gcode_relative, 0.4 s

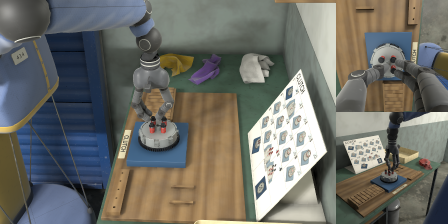R 643 -107 947, 0 0 -100, -99 -11 0, 12, tips 0 -18 176, 15 17 178, -15 16 178. Base. Camera 1049 -1318 1805, -23 80 -56, 96 26 -3

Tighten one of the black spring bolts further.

G91 G1 X-0.3 Y-5.1 Z0.5 A0.1 B-0.1 C40.1 S12.0
